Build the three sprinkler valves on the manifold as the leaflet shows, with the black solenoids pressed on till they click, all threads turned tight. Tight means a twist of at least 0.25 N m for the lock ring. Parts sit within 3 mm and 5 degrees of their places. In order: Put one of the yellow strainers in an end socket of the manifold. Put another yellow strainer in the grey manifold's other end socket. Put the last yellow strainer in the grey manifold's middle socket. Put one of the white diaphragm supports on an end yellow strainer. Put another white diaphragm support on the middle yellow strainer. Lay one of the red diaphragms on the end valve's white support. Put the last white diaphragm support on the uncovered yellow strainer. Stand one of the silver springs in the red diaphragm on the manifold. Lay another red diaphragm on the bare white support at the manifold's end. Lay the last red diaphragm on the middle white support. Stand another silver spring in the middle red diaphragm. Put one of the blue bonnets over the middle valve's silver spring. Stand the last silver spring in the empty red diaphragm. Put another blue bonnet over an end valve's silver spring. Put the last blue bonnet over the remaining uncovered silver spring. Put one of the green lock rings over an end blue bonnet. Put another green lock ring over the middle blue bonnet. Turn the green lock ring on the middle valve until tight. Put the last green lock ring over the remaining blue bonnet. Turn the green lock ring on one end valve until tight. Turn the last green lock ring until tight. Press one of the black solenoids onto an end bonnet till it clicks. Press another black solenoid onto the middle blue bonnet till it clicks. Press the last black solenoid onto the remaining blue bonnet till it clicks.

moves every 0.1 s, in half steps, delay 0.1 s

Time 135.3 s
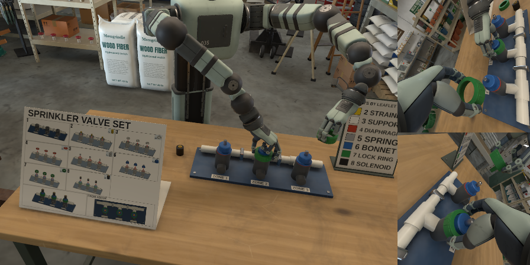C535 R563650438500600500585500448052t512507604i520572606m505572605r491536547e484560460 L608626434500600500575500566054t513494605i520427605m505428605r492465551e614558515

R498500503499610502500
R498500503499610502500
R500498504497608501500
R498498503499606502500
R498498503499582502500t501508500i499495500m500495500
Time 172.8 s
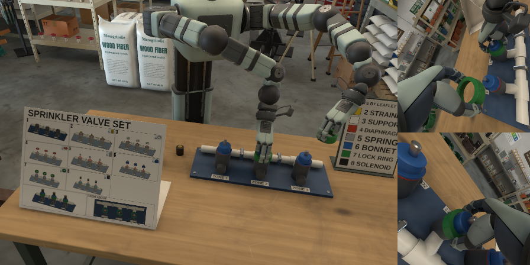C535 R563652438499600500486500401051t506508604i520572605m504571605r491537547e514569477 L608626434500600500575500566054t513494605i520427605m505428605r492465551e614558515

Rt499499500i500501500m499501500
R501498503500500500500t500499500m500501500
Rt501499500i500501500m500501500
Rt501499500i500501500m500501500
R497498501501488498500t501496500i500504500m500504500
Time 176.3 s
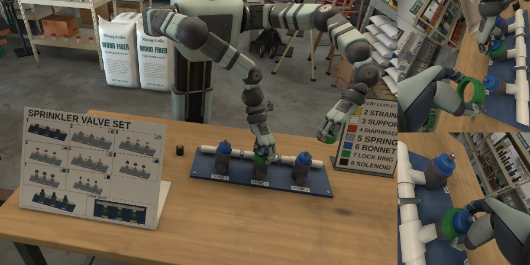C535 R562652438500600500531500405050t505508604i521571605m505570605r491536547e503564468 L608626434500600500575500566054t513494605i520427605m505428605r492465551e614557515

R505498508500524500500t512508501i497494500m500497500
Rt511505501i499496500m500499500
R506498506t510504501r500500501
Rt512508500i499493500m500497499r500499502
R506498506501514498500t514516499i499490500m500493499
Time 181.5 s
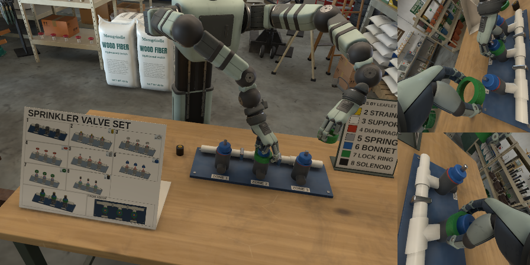C535 R564651440501600501562500421050t513508605i522569606m506573606r491536547e493559464 L609626434500600500575500566054t513494605i520427605m505428605r492465551e614558515

R487500494497514501500
R487500494499538502500
R490498496499560502500t505512499e549528520
R491498499499568502500t506517498i497490499m499488498
R490498501499562502500t503518498m499487498
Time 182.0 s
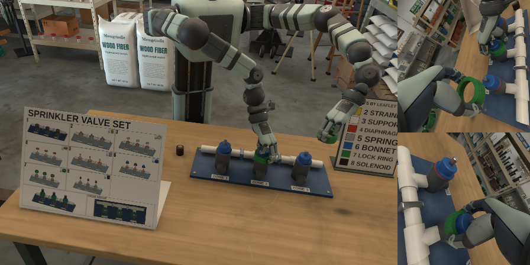C535 R564651439501600500531500405051t515508604i521570606m505573605r491536547e501563467 L609626434500600500575500566054t513494605i520427605m505428605r492465551e614558515

R490498501499538502500t503517498m500488498
Rt506516498i497491499m499488498
Rt509515499m498489499
Rt510514499i496492499
R488498500499510502500m498488498
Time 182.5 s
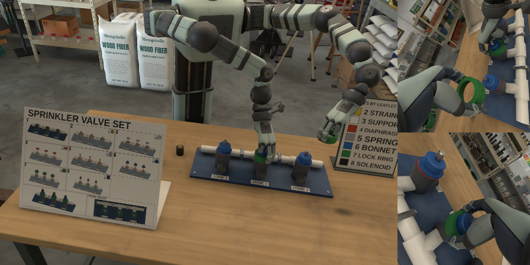C535 R564651439501600500516500401051t511508604i522570605m506574606r491536547e505565470 L608626434500600500575500566054t513494605i520427605m505428605r492465551e614558515

R488498500499524502500
R490498501499538502500t509516499
R492498502500544500500t509518498i497490499m498488498
R498498503500538500500t509522497i497488499m499489498
R498500503500524500500t510523497i497487499
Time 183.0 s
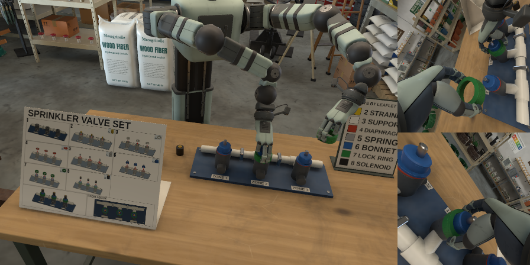C535 R563651438500600499489499401052t510507604i521571605m505572605r491536547e512569476 L608626434500600500575500566054t513494605i520427605m505428605r492465551e614558515

Rt513523497m499488498
Rt512522497i497488499
Rt512521497m499488498
Rt508514499i498492500m499492499
R495498504502500501500t501503500i499498500m500498500
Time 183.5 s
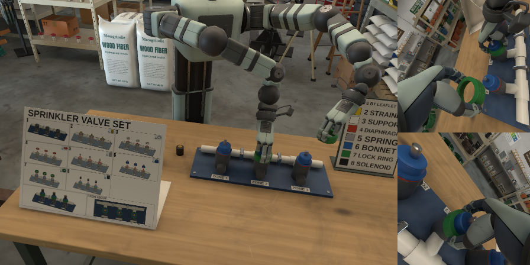C535 R563652438500600499486499401052t511507604i521571605m505572605r491536547e513570476 L608626434500600500575500566054t513494605i520427605m505428605r492465551e614558515

Rt499500500i500501500m500501500
R495500504500500500500t500499500
Rt500499500i500501500
Rt500499500m500501500
R497500501502488501500t500496500i499503500m500503500
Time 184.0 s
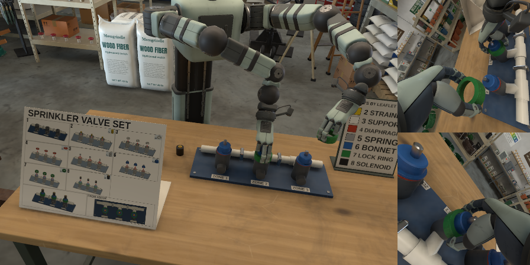C535 R563652439500600499487499401056t511505604i521574605m506574605r491536547e513570476 L608626434500600500575500566054t513494605i520427605m505428605r492465551e614558515

R497500501502452501500t501494500i499507500m500507500r500499503
R496498500501420498500m500505500r500498505
R494498501501406498500i499503500m500502500r500498506
R496498502501404498500t501499500r500499505e413472454
R496498502501404498500i500499500
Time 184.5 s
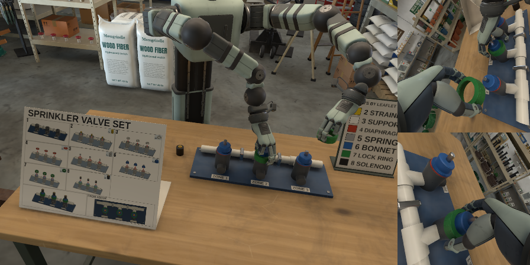C535 R563652439499600499553500415068t512499604i520580605m506580605r491534553e496561465 L608626434500600500575500566054t513494605i520427605m505428605r492465551e614558515

R498498503504404498500t501503500i500498500m500498500r500500502
R499496502504402498500t501505500i500495500m500495500
R500496500501414498500t500505500i500495500
R497498501499450497500t500505500i500495500m500495500
Rt500505500i500495500m500495500
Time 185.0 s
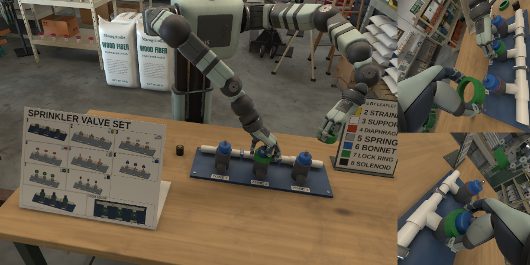C535 R563652439500600500597500474057t512505604i520574605m506575605r491534555e485559461 L608626434500600500575500566054t513494605i520427605m505428605r492465551e614558515

R497498501t500502500i500499500m500499500
Rt501513499i500494500m500494499r500500499
R496498502500504500500t502526497i499487500m499488498r500500498
R498498503500510500500t503535492i499482498m499483496
R499498502500524500500t503532493r500500498
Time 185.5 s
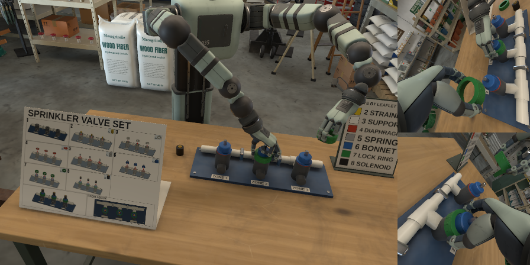C535 R563652439500600500596500472051t511509604i520573605m505573605r491534553e485559461 L608626434500600500575500566054t513494605i520427605m505428605r492465551e614557515

R499498502500550500500i498482498m500482497r500500498
R497498501497570501500t506529494i498484498m500484497r500500498e522506506
R497498498497580501500t511525496i497487499m499486498r500500498
R495498497497572501500t518518499i496492500m497489499r500500498
R495496497499544502500t520513500i495495500m496492499r500501498
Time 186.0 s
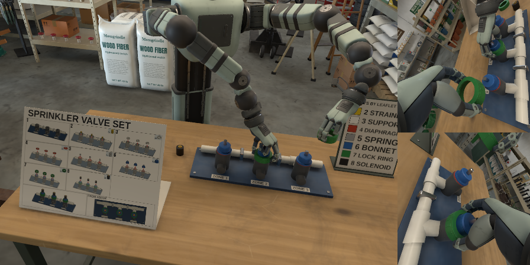C535 R564652439500600500566500425049t500510603i523569605m508574605r491534551e492560463 L609626434500600500575500566054t513494605i520427605m505428605r492465551e614558515

R491498495t518509501i495497500m496493499r500501498
R496498502501506498500t513506501i496496500m498496500r500501498
Rm499496500
Rt512512499i497491499m500495499r500501499
R501498506500510500500t512522497i497487499m500490498r500501500
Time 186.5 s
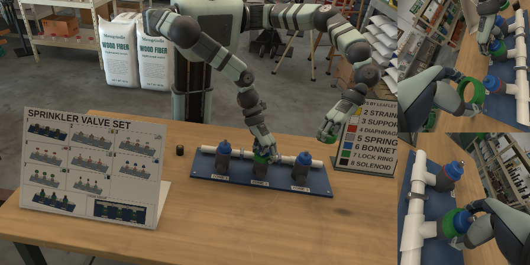C535 R562652438500600500560500420052t508508604i520573606m504572605r491535548e492560463 L608626434500600500575500566054t513494605i520427605m505428605r492465551e614558515

R501498506500534500500t513531493i497482498m500485497
R501498506500558500500t513529494i497483498m500487497
R503498507500568500500t515527495i498485498m500489498r500500499
R505498508500562500500t519521497i497488499m499491499
R506496509498536499500t518515499i497491500m500496500
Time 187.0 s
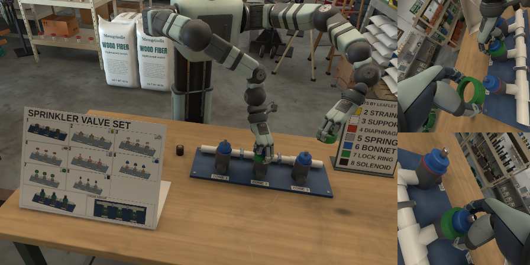C535 R561652438499600500520500402045t503511603i520571605m504567605r491536547e503564469 L608626434500600500575500566054t513494605i520427605m505428605r492465551e614557515

Rt516509500i498494500m500501500
R512496507501504498500t514505501i499496500m500501500
Rt512503501i499497500m500501500
Rt510502501i500497500m501501500r500500501
R507498507t506502500i500498500m501500500
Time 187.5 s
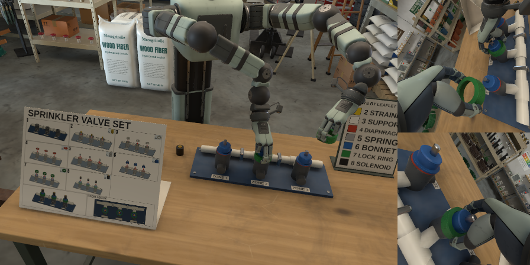C535 R562652438499600500515500401051t507508604i519573605m504571605r491536547e505565470 L608626434500600500575500566054t513494605i520427605m505428605r492465551e614558515

R506498506501498498500t500501500i500499500m500499500r500500501
R506498506501496498500t498501500i501500500r500500499
Rt499501500i501500500m499500500r500500499
Rt501500500i500501500
R502498504t501500500m500501500
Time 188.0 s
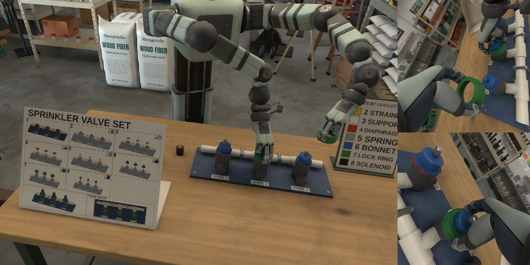C535 R562652438500600500516500401054t505507604i519574605m503572605r491536547e505565470 L608626434500600500575500566054t513494605i520427605m505428605r492465551e614558515

Rt501497500i500504500m501503500
Rt504491500i500507500m502507500r500499503
Rt507490500i500507500m502510499r500499504
Rt506494501i500504500m501506500r500499504
R496494502i501500500m500501500r500499505 L492498502
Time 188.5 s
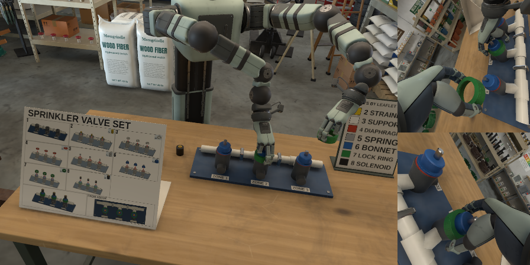C535 R563652439500600500516500401072t511497604i519582605m505582605r491535551e505565470 L609626434500600500575500566054t513494605i520427605m505428605r492465551e614558515

R496484502t502501500i501498500r500499504 L485500502500494500500
R497466501m500499500r500499503 L472500504500488500500
R497440501i500499500r500500502 L456502506500480500500
R492422502e483458497 L446502507500476500500
R478424505500498500500 L455502505500480500500
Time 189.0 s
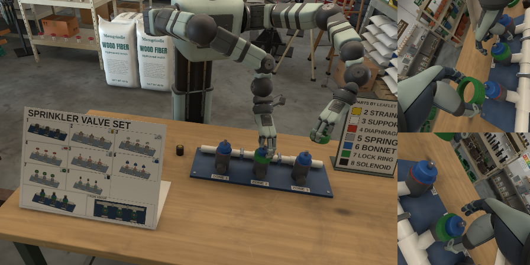C535 R563640439500600500516500401069t513499604i520580605m505580605r491534555e503557469 L600627435500600500565500576054t513494605i520427605m505428605r492465551e617557519

R459442505500496500500t500498500i500501500m500501500 L470500503499474502500
R430476507500494500500 L483500501499440502500
R408502509t500499500i500501500 L493498503500422500500e516506517
R396512513500496500500 L496496502500450500500
R394514512500494500500e411498473
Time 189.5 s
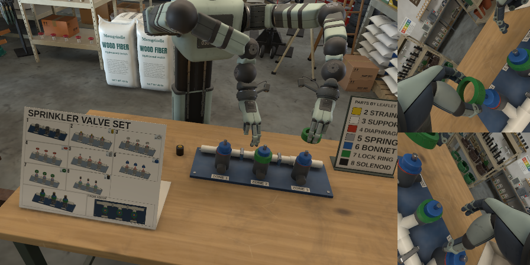C535 R543634441500600499520499402072t512497604i520581605m505581605r491534556e485549463 L597627435500600500525500597054t513494605i520427605m505428605r492465551e620557523

R397516512502494501500e409504477 L497498501498498499500
R397516512502496501500e407504483
R397514512500496500500e405504491 L499498502500500500500
R396514513500494500500e401510498
R397514514500494500500e392514504
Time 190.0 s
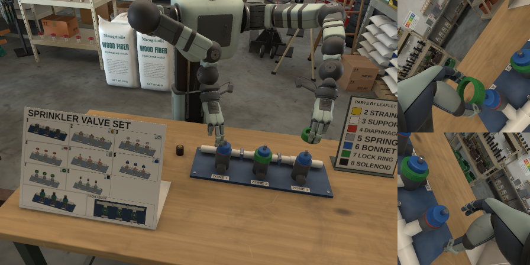C535 R515638443500600499525499403072t512497604i520581605m505581605r491534556e458550460 L597628435500600500524500597054t513494605i520427605m505428605r492465551e620557523

R398516513502496501500e384520513
R398516513502496501500
R398516513500494500500
R398514513500494500500
R399516516500494500500
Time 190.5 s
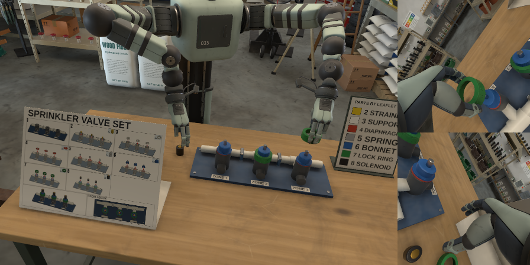C535 R487643446500600500530500405072t512497604i520581605m505581605r491534556e423557470 L596627435500600500524500597054t513494605i520427605m505428605r492465551e620557523

R405520514500494500500
R417528513501494498500
R441542508
R462548505500496500500
R483540501499496502500
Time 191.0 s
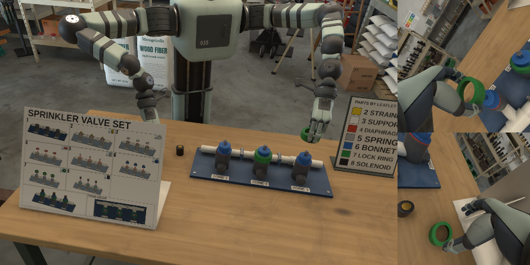C535 R468652448501600500534500406072t512497604i520581605m505581605r491534556e399572492 L596627435500600500524500597054t513494605i520427605m505428605r492465551e620558522

R494526501
R500512504
R500502504
hold
hold
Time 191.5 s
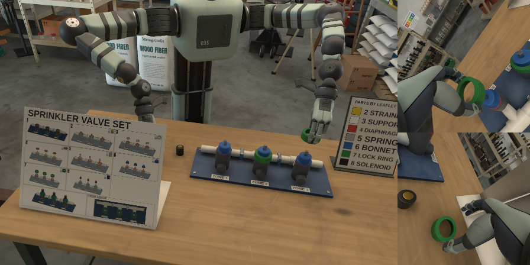C535 R467656448500600500535500406072t512497604i520581605m505581605r491534556e399573493 L596627435500600500525500597054t513494605i520427605m505428605r492465551e620558522

hold
hold
R504498500 L502500504
L505500503
hold
L501498503
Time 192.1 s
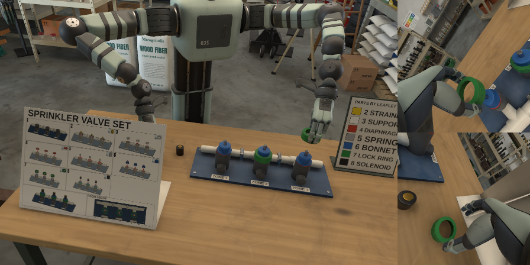C535 R468656448500600500535500406072t512497604i520581605m505581605r491534556e399573492 L597628435500600500524500597054t513494605i520427605m505428605r492465551e620558523

hold
hold
R501510503 L500508500
R498530503 L501524498
R496546502 L502548497
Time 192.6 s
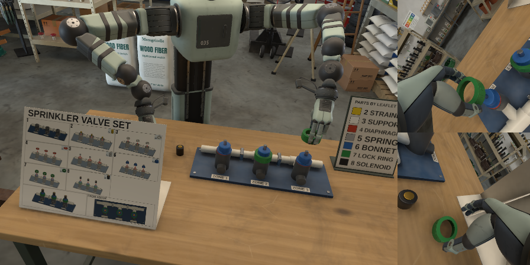C535 R467659448500600500535500406072t512497604i520581605m505581605r491534556e400573491 L597630434500600500525500597054t513494605i520427605m505428605r492465551e620559522

R498552503t500502500m500499500 L500566496
R499546502t500505500i500496500m500496500 L499570497
R499532502t500506500i500495500m500495500 L501562498
R500518504t500506500i500495500m500495500 L501548503
Rt500505500i500495500m500495500 L501532506
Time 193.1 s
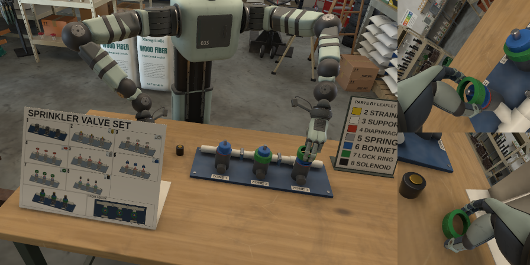C535 R467670448500600500535500406061t513503604i520577605m505577605r491534556e404575485 L597647433500600500525500597054t513494605i520427605m505428605r492465551e618567518

Rt500502500i500499500m500499500 L501522503
Rt500510500i500496500m500496500r500500499 L501516503
Rt501518499i499492500m500492499r500500497 L501510503500524500500t499488499i498505500m501507499
Rt501519498i499491500m500491499 L502504501500560500500t500480498i498509500m500511499r500500499
Rt501515499i499491500m500491499 L502502501500582500500t501474496i498511499m500513498r500499498
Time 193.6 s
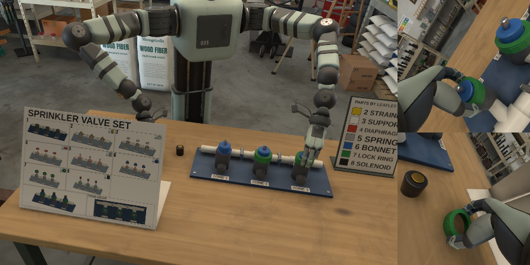C535 R467670448500600500535500406052t513509604i520574605m505574605r491534553e404575485 L597651434500600501544500590052t513495604i519429605m506430605r492465551e617570516

Rt500510499i500493500m500494499r500500498 L500500500498590499500t500474497i499508500m500510499
Rt500507500i500495500m500495500r500500498 L502500501498584499500t499478498i500507500m500509499r500499498
Rt500505500i500496500m500497500r500500498 L503500499500570500500t498481498i500506500m500508499r500499498
Rt500504500i499497500r500501498 L503502499500562500500t497484499i500506500m500507499
Rt500504500i499498500m500498500 L502500501499544497500t498493500i499503500m500504500r500501500
